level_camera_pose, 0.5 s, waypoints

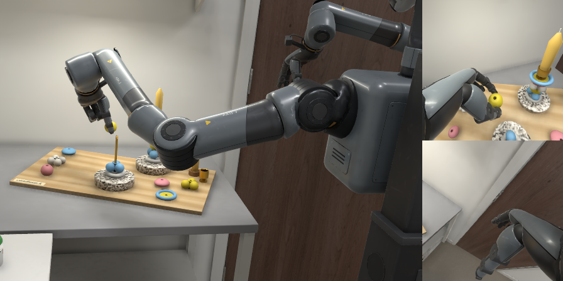R 272 291 1482, 0 100 0, -23 0 97, 96, tips 17 -13 122, 29 106 123, 6 107 125, -18 107 121. L -243 425 1344, 39 91 12, 40 -6 -91, 16, tips 16 -22 123, 25 -66 125, 6 -44 64, -13 -42 57. Base. Camera 1382, 3 31 95, 99 -11 0
R568573620500600500477500597096t500500500i500500500m500500500r500500500 L439606586539591512540494409016t500500500i500500500m500500500r500500500 B500500500

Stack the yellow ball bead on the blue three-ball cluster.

L446599570542591503519494402001t502488498i499512497r500501500
